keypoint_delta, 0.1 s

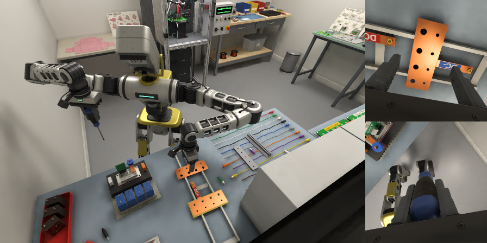R -383 509 558, 0 100 0, -99 0 11, 29. L 27 716 468, 0 100 0, -37 0 93, 78. Base. Camera 807, 0 69 72, 100 0 0

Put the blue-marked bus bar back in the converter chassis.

R500500500472499503529499497 L500515500
